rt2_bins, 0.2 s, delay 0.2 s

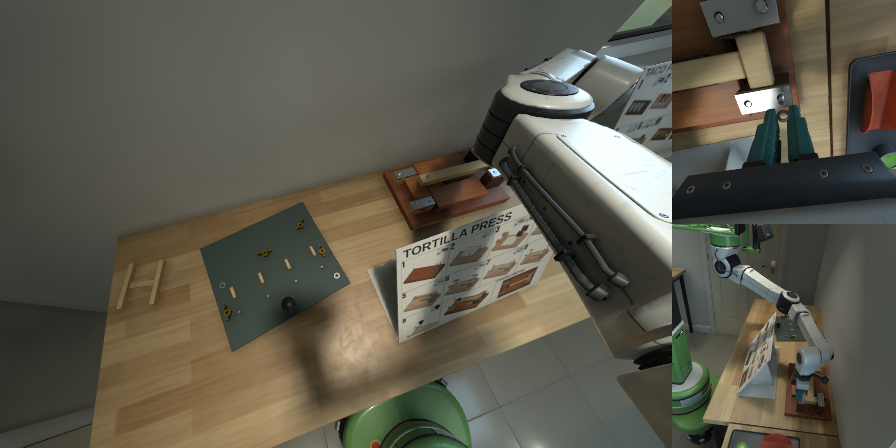R 764 -441 133, 0 0 -100, 1 -100 0, 14. Base. Head -17 63. Camera 503 176 619, 43 -13 -89, -29 -96 0

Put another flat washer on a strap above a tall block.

0 132 128 126 128 128 128 243 128 128 128 128 128
